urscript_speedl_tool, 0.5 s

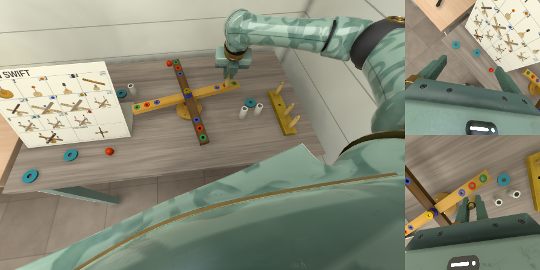R 99 449 492, 1 96 27, 100 1 -5, 15. L -501 305 135, -35 86 36, 73 1 69, 110. Base. Camera 638, 0 89 47, 100 0 0

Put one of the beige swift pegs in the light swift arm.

speedl(in_tool([0.042, -0.002, 0.025, 0.00, 0.00, 0.00]), a=5) # right
rq_move(255) # right
speedl(in_tool([0.000, 0.000, 0.000, 0.00, 0.00, 0.00]), a=5) # left
rq_move(0) # left
set_base([0.000, 0.000, 0.000])
